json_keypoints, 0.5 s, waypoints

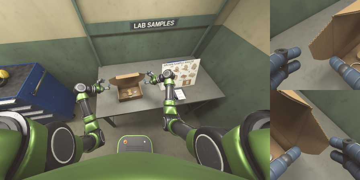R 666 -105 224, 70 53 -49, 72 -52 47, 44, tips 0 -31 145, 12 30 146, -12 31 146. L 587 260 233, 82 -27 -51, -45 -85 -27, 44, tips 0 31 146, 12 -30 146, -12 -30 147. Base. Head 0 58. Camera 103 0 891, 53 0 -85, 0 -100 0
{"right": {"points": [582.5, -167.9, 282.5, 643.3, -88.2, 209.1, 689.3, -121.4, 239.3], "thumb": [0.0, -30.9, 145.4], "index": [11.5, 30.3, 146.4], "middle": [-11.5, 30.8, 146.1]}, "left": {"points": [488.8, 292.4, 293.7, 572.7, 233.0, 224.0, 601.3, 287.7, 241.3], "thumb": [0.0, 31.4, 145.9], "index": [11.5, -29.8, 146.4], "middle": [-11.5, -29.7, 146.5]}, "base": [0.0, 0.0, 0.000], "head": [-0.001, 1.012]}

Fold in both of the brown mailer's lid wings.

{"right": {"points": [604.2, -195.1, 290.5, 655.4, -107.1, 219.4, 704.1, -144.8, 236.6], "thumb": [0.0, -30.5, 145.5], "index": [11.5, 30.4, 146.1], "middle": [-11.5, 31.0, 146.1]}, "left": {"points": [488.6, 292.9, 293.5, 572.6, 233.5, 223.8, 601.1, 288.1, 241.1], "index": [11.5, -29.3, 146.7], "middle": [-11.5, -29.8, 146.5]}, "base": [0.1, 0.0, 0.000], "head": [0.007, 1.013]}
